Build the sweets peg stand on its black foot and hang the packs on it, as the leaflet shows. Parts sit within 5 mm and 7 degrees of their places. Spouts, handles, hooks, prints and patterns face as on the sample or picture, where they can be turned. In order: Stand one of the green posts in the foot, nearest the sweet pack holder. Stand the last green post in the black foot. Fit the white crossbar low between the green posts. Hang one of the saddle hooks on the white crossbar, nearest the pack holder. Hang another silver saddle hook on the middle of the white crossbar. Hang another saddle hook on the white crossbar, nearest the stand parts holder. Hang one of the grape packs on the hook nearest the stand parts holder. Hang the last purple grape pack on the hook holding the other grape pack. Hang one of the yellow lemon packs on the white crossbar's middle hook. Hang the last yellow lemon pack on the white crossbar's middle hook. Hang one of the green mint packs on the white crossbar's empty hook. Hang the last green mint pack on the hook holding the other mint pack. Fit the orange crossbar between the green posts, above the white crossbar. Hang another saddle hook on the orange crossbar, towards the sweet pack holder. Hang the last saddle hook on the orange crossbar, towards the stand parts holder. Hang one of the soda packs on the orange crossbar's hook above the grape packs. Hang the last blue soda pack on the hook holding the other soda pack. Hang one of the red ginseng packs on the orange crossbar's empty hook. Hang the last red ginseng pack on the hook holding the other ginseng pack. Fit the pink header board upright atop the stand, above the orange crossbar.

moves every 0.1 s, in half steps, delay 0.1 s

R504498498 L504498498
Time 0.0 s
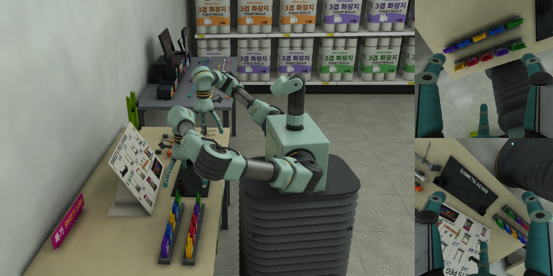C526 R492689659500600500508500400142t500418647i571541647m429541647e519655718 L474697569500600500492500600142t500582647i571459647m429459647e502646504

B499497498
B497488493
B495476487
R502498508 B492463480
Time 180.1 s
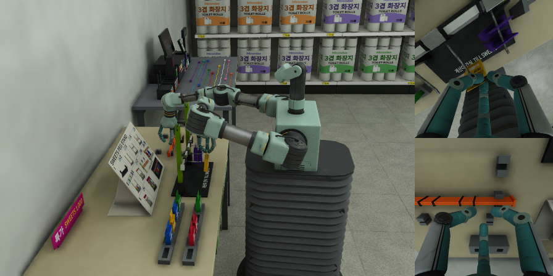C526 R440746746490599501442495419032t500476647i520512647m479512646e516679739 L493725676501599511510489599007t500516647i506495646m491495647e490655600

hold
L502498497
hold
hold
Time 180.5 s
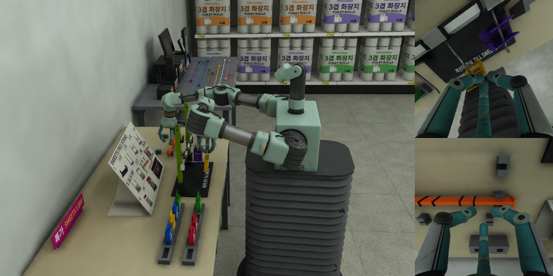C526 R440746746490599501442495419032t500476647i520512647m479512646e516679739 L493726676501599512510488599007t500516647i506495646m491495647e490655600

L496498500500500496500
L489498503501500491500
L481498505500500488500
L476496505500500488500
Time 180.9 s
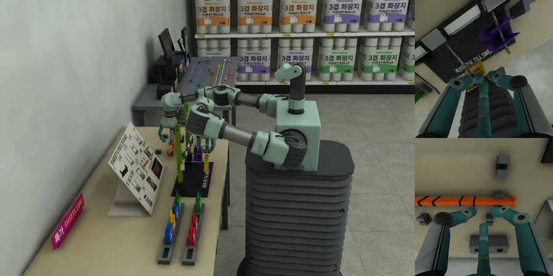C526 R440746746490599501442495419032t500476647i520512647m479512646e516679739 L493726676503599512510488599007t500516647i506495646m491495647e490656600

L475498504501500491500
L476498502
L477502500
L478502499
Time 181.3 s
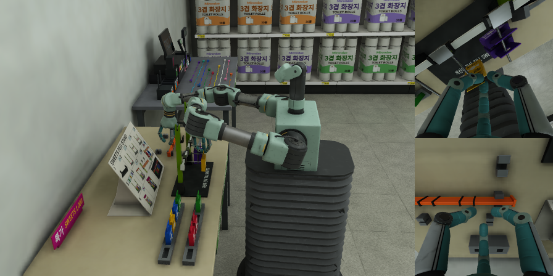C526 R440746746490599501442495419032t500476647i520512647m479512646e516679739 L489726677509599512509488599007t500516647i506495646m491495647e490658601

L480506498
L487506499
L494506499
hold
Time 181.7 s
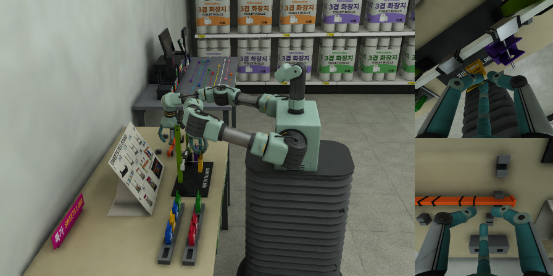C526 R440746746490599501442495419032t500476647i520512647m479512646e516679739 L485727678509599512509488599007t500516647i506495646m491495647e489659601

hold
hold
Li501501500m502501499
L501496498m501500500
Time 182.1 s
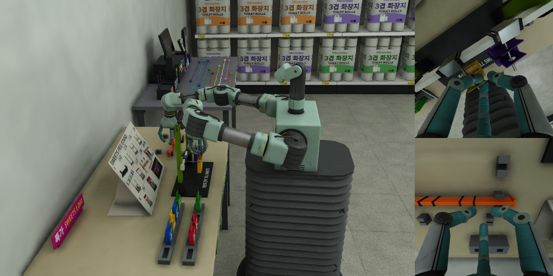C526 R440746746490599501442495419032t500476647i520512647m479512646e516679739 L485727678509599512509488599007t500516647i506495646m491495647e489659601

Lt500501500i500499500m499499500
L501494498t500503500i501498500m498498500
L503488499499502502500i502498500m497498500
L503480502500502504500t500499500
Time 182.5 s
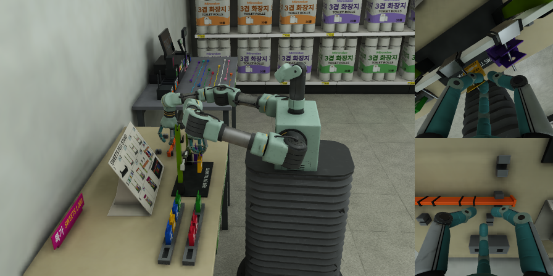C526 R440746746490599501442495419032t500476647i520512647m479512646e516679739 L484727678509599512509488599010t500518647i507494646m489494647e489659601

L508474502497506512500i505497500m496498500
L512472500496510523500i505498500
L513478494493516533500m498499499
L512484491491518536500i503500500
